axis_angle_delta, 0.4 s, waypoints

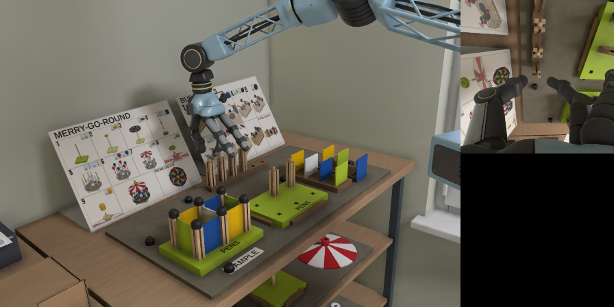R 837 416 155, -5 -2 -100, -92 -40 5, 37, tips 0 -31 176, 30 124 157, 0 29 178, -30 124 157. Camera -377 848 627, 86 -36 -36, -40 -91 -5

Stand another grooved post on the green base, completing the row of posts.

position: 0.0 0.0 -1.7; rotation: 0.20 -0.97 -0.13 0.4; gripper: 3.8; thumb: 0.0 0.1 0.0; index: 0.0 0.0 0.0; middle: 0.0 -0.1 0.0; ring: 0.0 0.0 0.0
